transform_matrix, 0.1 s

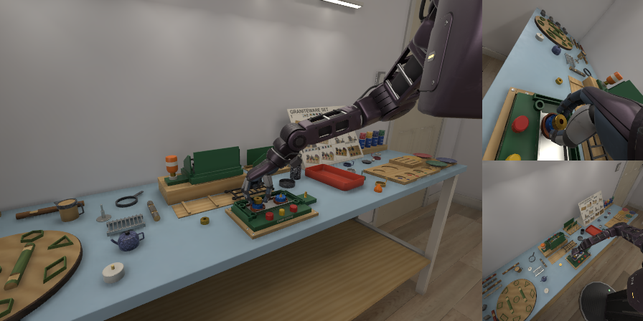R 434 -213 56, -1 -1 -100, 86 51 -1, 29, tips 13 19 104, 20 60 105, 5 60 105, -8 34 53, -18 34 48. Base. Camera 144 316 355, 52 -80 -29, -84 -55 -1
matrix: -0.512 0.859 -0.008 0.434 0.859 0.512 -0.007 -0.213 -0.002 -0.010 -1.000 0.056; gripper: 0.029; thumb: 0.013 0.019 0.104; index: 0.020 0.060 0.105; middle: 0.005 0.060 0.105; ring: -0.008 0.034 0.053; little: -0.018 0.034 0.048
base: 0.000 0.000 0.000

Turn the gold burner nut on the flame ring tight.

matrix: -0.807 0.591 -0.005 0.436 0.591 0.807 -0.008 -0.215 -0.001 -0.010 -1.000 0.058; gripper: 0.028; ring: -0.008 0.034 0.055; little: -0.018 0.033 0.048
